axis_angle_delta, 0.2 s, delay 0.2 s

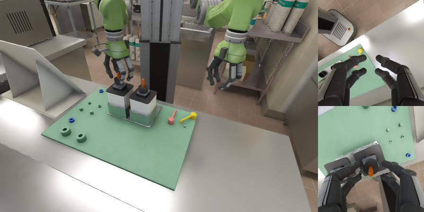R 434 -169 1018, 0 0 -100, -67 -74 0, 49, tips 18 -32 147, 18 33 147, -18 32 147, -18 -32 147. L 511 214 1052, 0 0 -100, 79 61 0, 21, tips 18 18 147, 18 -18 146, -18 -18 147, -18 18 147. Base. Camera 1013 -21 1353, -77 2 -64, 0 100 4

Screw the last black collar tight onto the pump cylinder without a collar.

right position: 0.2 -0.3 -0.2; rotation: 0.00 0.01 1.00 25.9; gripper: 4.9; thumb: 0.0 0.1 0.0; index: 0.0 0.0 0.0; middle: 0.0 0.0 0.0; ring: 0.0 0.0 0.0
left position: 0.0 0.0 0.0; gripper: 2.1; index: 0.0 0.0 0.0; middle: 0.0 0.0 0.0; ring: 0.0 0.0 0.0
base: 0.0 0.0 0.0
